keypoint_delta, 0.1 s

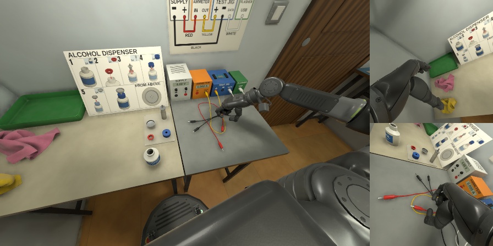R 210 451 379, -4 100 -9, -92 0 38, 14, tips 17 27 106, 17 68 108, 6 44 74, -10 40 66, -21 39 60. L -524 32 162, 0 100 0, 40 0 -92, 96, tips 15 12 123, 21 -106 124, 4 -106 125, -13 -107 122, -28 -104 102. Base. Head -24 48. Camera 512, 2 79 61, 100 -3 0

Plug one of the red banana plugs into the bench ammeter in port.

R497521489510499502498499493t500500500m500500500r500500500l500500500 L500500500 B500500500
